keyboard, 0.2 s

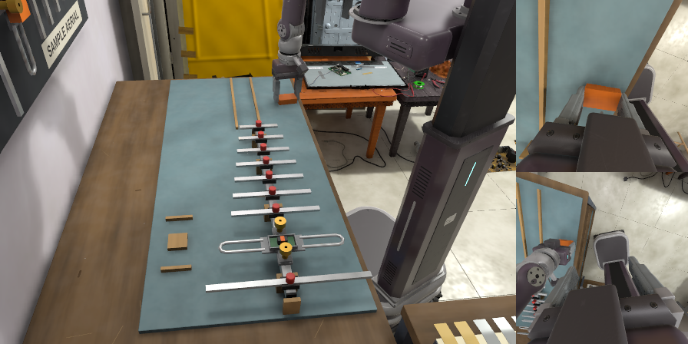R 239 407 1278, 0 100 0, 85 0 53, 94. L 105 639 1195, 0 100 -1, 97 0 24, 60. Base. Camera 667, 1 63 78, 100 -2 0

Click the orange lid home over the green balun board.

L> a1 r15 s5 x10
